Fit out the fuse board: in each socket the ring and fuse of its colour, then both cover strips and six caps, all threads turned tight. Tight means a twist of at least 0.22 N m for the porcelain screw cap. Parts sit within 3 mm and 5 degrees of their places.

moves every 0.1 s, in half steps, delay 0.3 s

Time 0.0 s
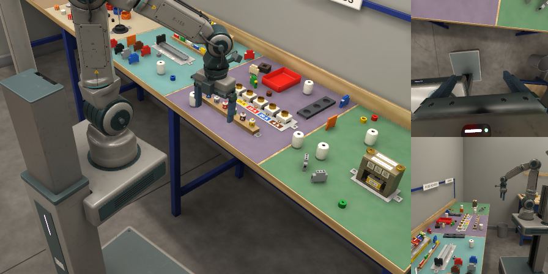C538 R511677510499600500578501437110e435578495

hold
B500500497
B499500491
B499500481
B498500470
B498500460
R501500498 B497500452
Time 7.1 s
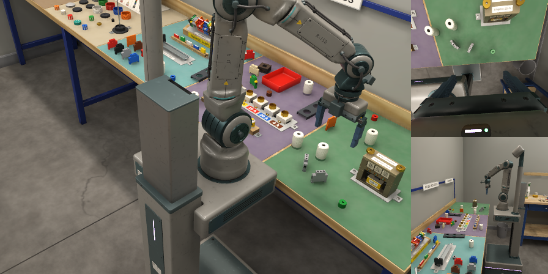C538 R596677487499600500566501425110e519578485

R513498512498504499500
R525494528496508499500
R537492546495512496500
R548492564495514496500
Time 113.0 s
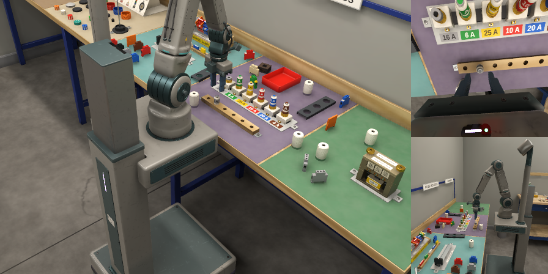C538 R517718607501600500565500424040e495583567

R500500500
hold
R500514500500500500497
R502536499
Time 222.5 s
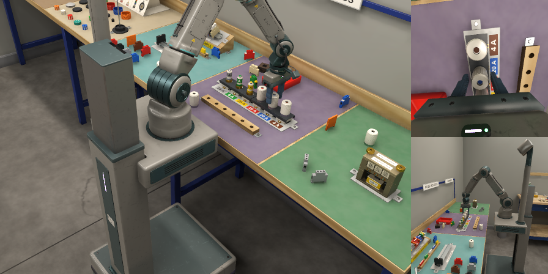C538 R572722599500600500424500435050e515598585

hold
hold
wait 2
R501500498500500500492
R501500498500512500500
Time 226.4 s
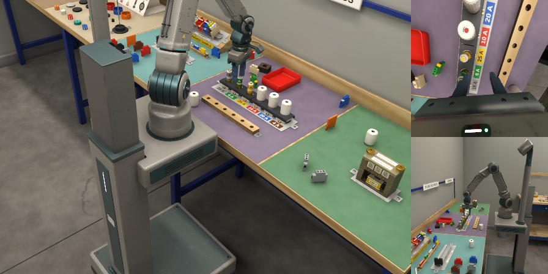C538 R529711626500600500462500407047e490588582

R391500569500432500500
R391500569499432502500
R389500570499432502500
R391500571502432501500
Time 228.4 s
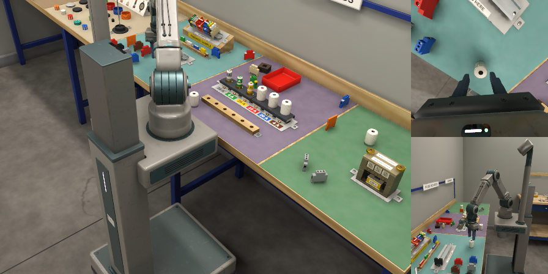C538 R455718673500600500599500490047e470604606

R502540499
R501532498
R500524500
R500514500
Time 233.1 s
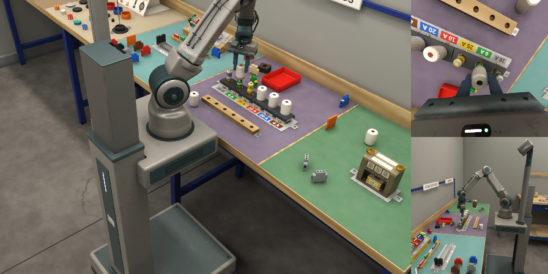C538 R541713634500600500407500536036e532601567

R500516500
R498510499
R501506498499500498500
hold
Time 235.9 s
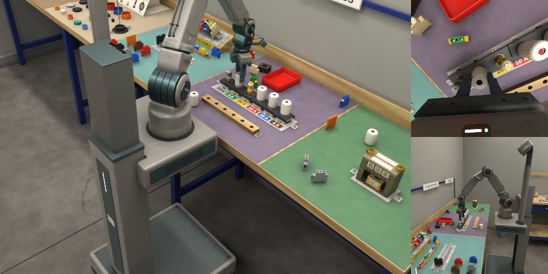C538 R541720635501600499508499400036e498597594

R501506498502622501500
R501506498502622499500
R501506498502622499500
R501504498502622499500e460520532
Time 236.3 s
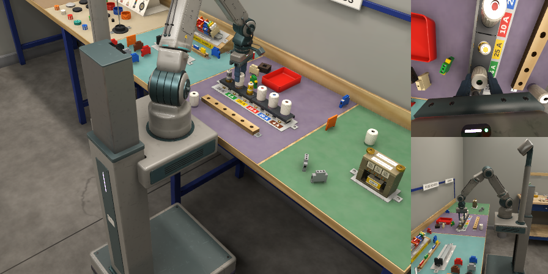C538 R541720635500600499420499440036e492599599

R502504499502622499500
R503504497502622499500
R503504497501614498500
R503504497501574498500
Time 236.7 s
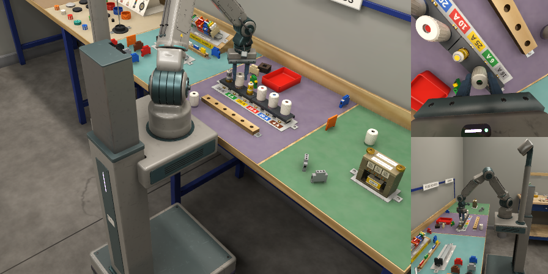C538 R541720635500600500401500514036e483603605

R503504497501530498500
hold
hold
R500500500500500500500
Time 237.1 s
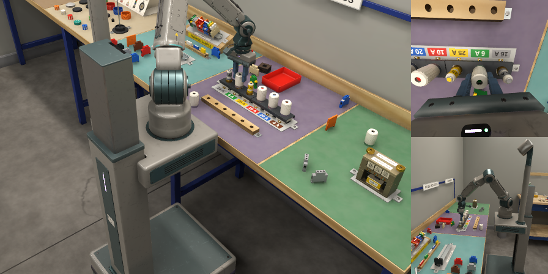C538 R541720635500600500430500571036e479606609

hold
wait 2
R502502499501450498511
R503504497501400498500
R501502498500382500500
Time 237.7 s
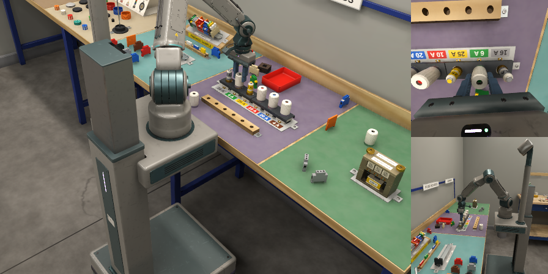C538 R541720635500600500431500572036e478606609

R498500501498380499500
R497500503498378499500
R499500502500380500500
R500500500500380500500
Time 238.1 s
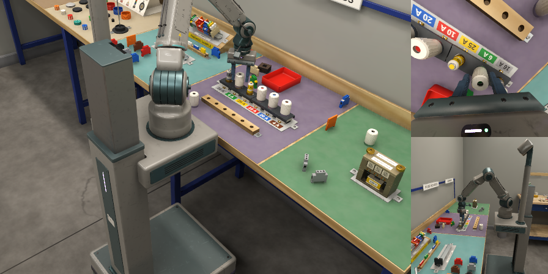C538 R541721635500600500400500500047e486602603

R500498500500380500500
R500498500500380500500
R500500500500380500500
R501500498498380499500
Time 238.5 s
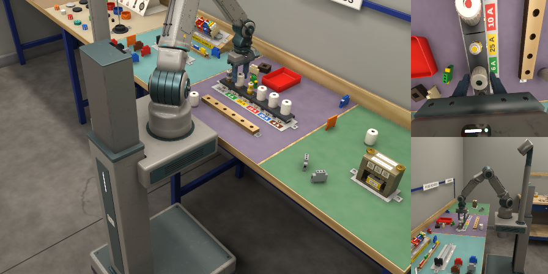C538 R541721635501600500438500422047e493599598

R501500498498380499500
R500500500500380500500
R500500500500380500500
R500500500500380500500
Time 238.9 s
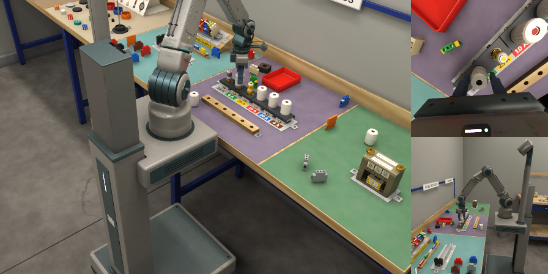C538 R541721635501600500522500403047e501597592

R500500500498380499500
R500500500498380499500
R500500500500380500500
R500500500500380500500e526502480
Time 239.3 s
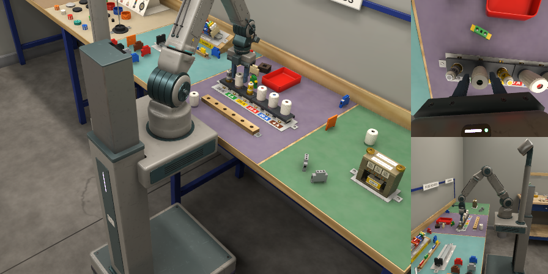C538 R541721635500600500594500467047e508596587

R500500500500380500500
R499500502501380498500
R501500498501380498500
R501500498500380500500
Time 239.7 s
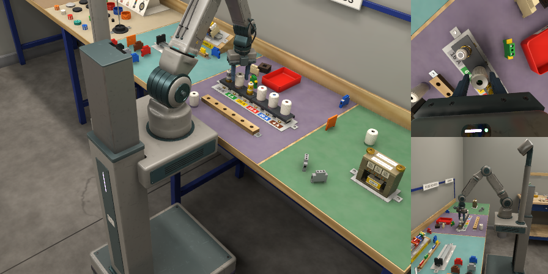C538 R541721635500600500590500543047e514597583

R500498500500380500500
R500498500500380500500
R498500499501380498500
R500500500501380498500
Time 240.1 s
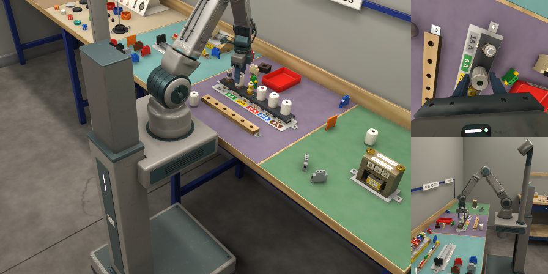C538 R541721635500600500512500599047e522598578

R500500500500380500500
R500500500500380500500
R500500500501388498500
R500500500501430498500
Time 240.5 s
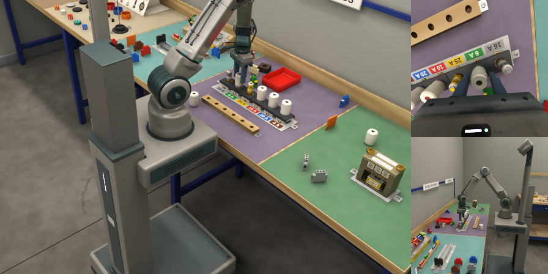C538 R541721635500600500438500579047e530601573

hold
hold
R500500500499500502500
hold
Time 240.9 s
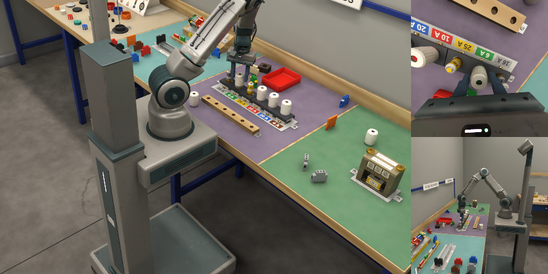C538 R541721635501600500407501536047e535604569

hold
R498500499500550500484
R498500499500600500500
R498500499500620500500
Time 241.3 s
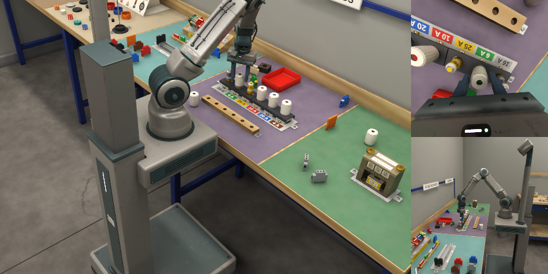C538 R541721635500600500407500536047e535604569

R498500499500620500500
R500500500499620502492
R500500500499620502500e459486528
R500500500499622502500
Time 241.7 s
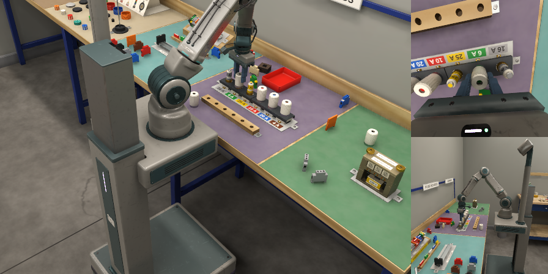C538 R541721635501600500471500596036e528600574

R500500500500622500500
R498502499500620500500
R498502499501620502500
R498502499501620502500
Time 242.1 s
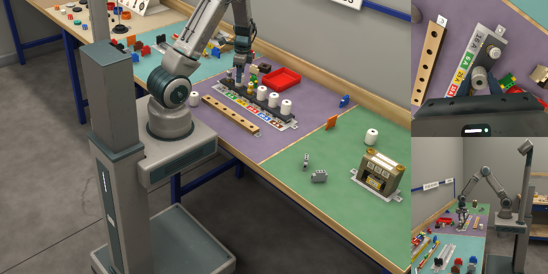C538 R541721635501600500557500582036e519598580

R498502499499620502500
R498502499499620502500
R498502499499620502500
R498502499499620502500
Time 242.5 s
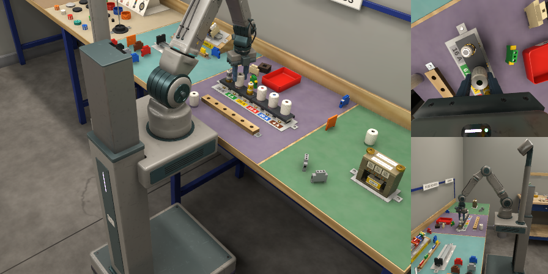C538 R541721635500600500598500518036e512597584

R498502499501620502500
R498502499501620502500
R498502499501620502500
R498502499502620501500
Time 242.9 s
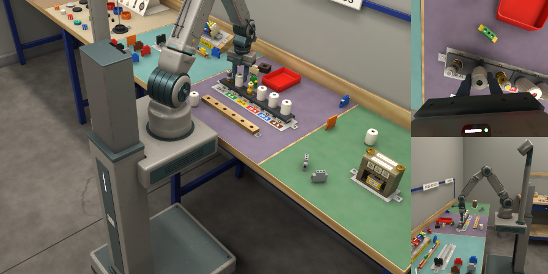C538 R541721635501600500568499426036e505597589

R498502499502620501500
R498502499502622501500
R498502499502622501500
R500502500502620501500
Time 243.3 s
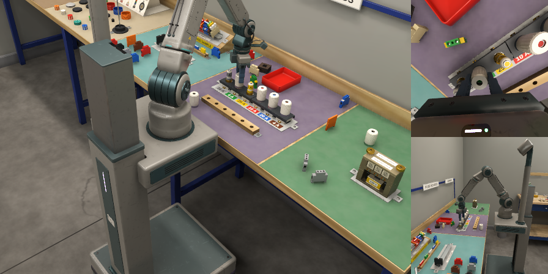C538 R541721635501600499496499400036e498598594

R500502500502620501500
R500502500502620499500
R500502500502620499500
R501502498502620499500
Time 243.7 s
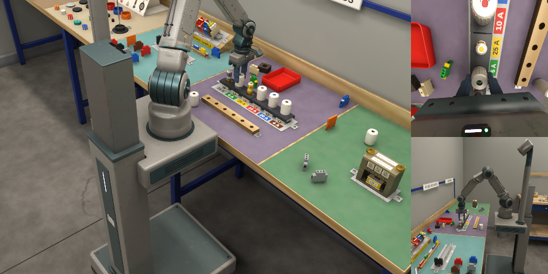C538 R541721635500600499419499441036e491600600

R501502498501620498500
R501502498500620500500e457526534
R501502498500612500500
R501502498501572498500
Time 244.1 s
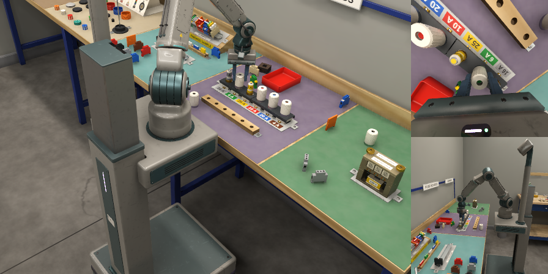C538 R541721635500600500407500536036e484603605

hold
hold
hold
R501502498498450499511
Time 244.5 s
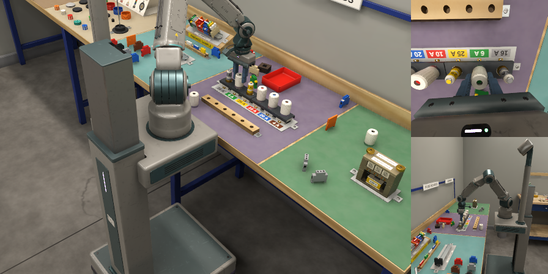C538 R541721635500600500431500572036e478607609

R501502498498400499500
R501502498498380499500
R500500500500378500500
R499498502500380500500
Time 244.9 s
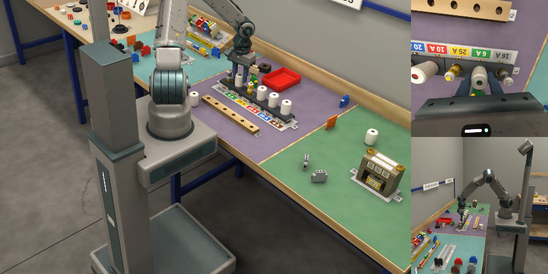C538 R541722635500600500410500544047e482605607

R500498500500380500500
R500500500500380500500
R500500500500380500500
R500500500500380500500
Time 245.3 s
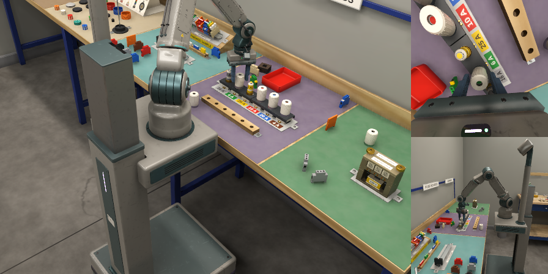C538 R541722635500600500415500447047e490600601

R500498500500380500500
R500500500498380499500
R500500500498380499500
R500500500500380500500
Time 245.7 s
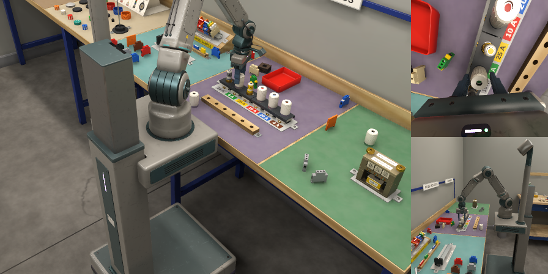C538 R541722635500600500488500401047e498598595

R500498500500380500500
R500500500500380500500
R500500500500380500500
R500500500500380500500
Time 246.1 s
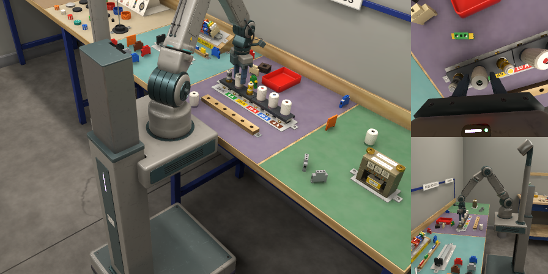C538 R541721635500600500570500429047e505597590

R500500500500380500500
R500500500501380498500
R500500500501380498500e526502482
R498500499500380500500
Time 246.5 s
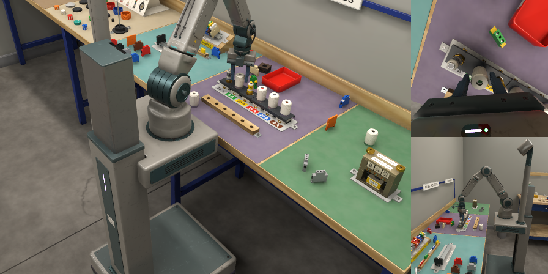C538 R541722635500600500600500500047e512597585

R500500500500380500500
R502500499501380498500
R500498500501380498500
R498500499500380500500
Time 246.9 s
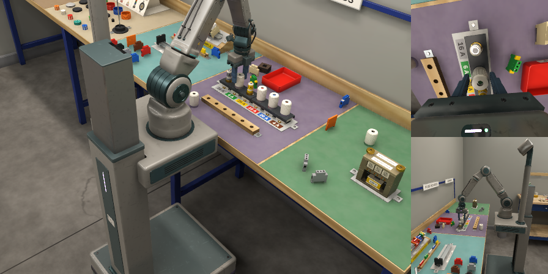C538 R541722635500600500554500584047e519598581

R500500500500380500500
R500500500501380498500
R500500500501380498500
R500500500501380498500
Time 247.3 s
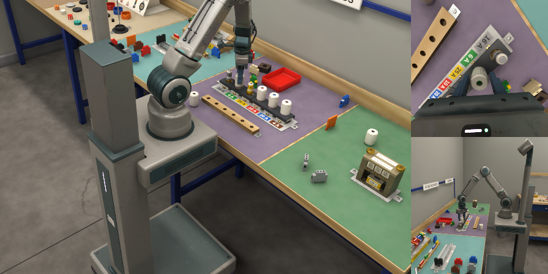C538 R541722635500600500468500595047e527600576

R500500500500388500500
R500498500500430500500
R500500500500474500500
hold
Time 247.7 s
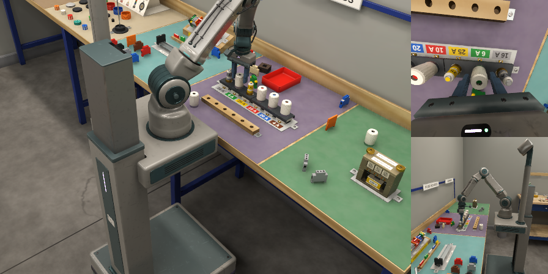C538 R541722635500600500411500546047e535604570

hold
R500500500500550500484
R500500500500598500500
R498500499500618500500
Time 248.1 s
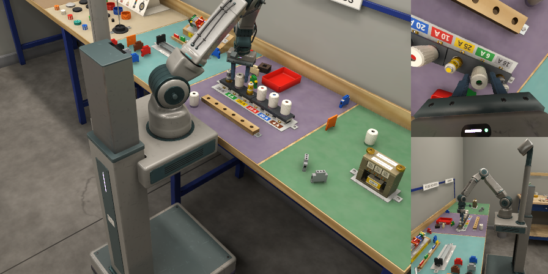C538 R541722635500600500408500539042e536604570

R498500499499618502500
R498500499499618502492
R500500500499618502500e459484528
R500500500500618500500
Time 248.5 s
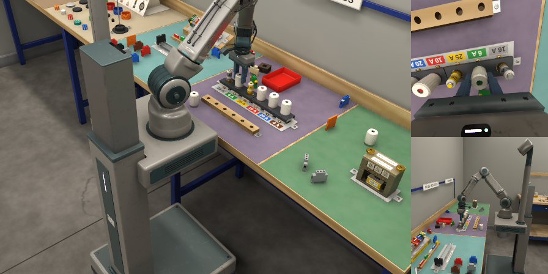C538 R541722635500600500469500595036e529601574

R500500500500618500500
R500500500500618500500
R500500500500618500500
R500502500500616500500
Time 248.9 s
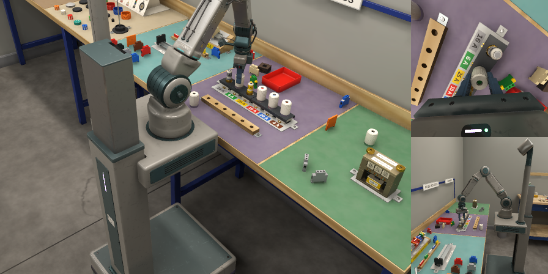C538 R541722635500600500554500584036e520598580

R498502499500616500500
R498502499502618501500
R498502499501618502500
R498502499499618502500
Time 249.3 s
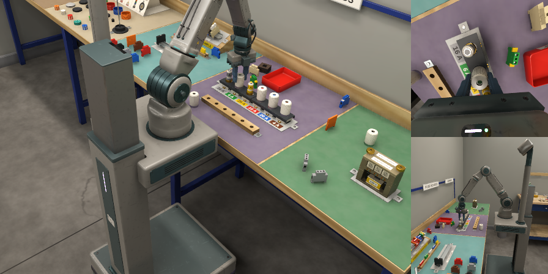C538 R541722635501600500599500513036e513597585

R498502499499618502500
R498502499499618502500
R498502499501616502500
R498502499501616502500
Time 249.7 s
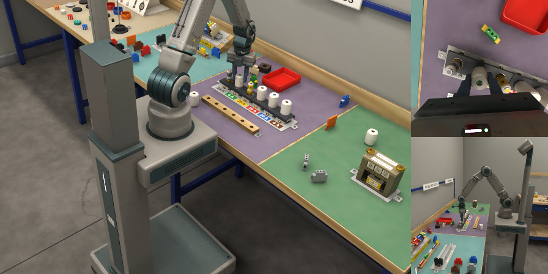C538 R541722635501600500580500440036e506597590

R498502499502618501500
R498502499502618501500
R498502499502618501500
R498502499502618501500
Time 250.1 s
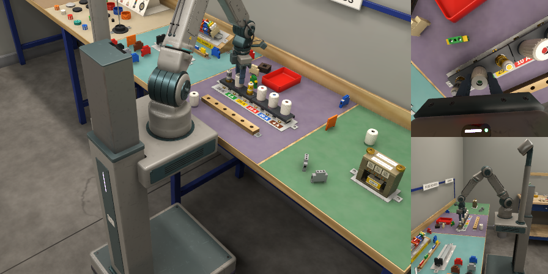C538 R541722635501600500495500400036e499598594

R500502500502618501500
R501502498502618501500
R501502498502614501500
R501502498502594499500
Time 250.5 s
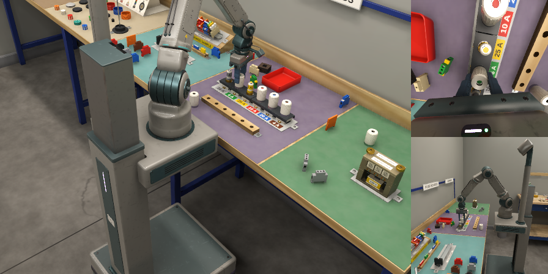C538 R541722635500600499427500432036e492600600

R500502500501570498500
R501502498500552500500
R500502500501538498500
R499502502501524498500
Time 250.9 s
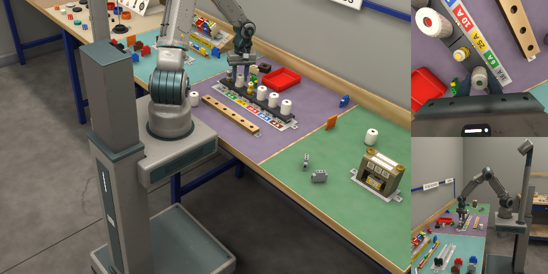C538 R541722635500600500400500494036e487602604

hold
hold
R501502498500502500511
hold
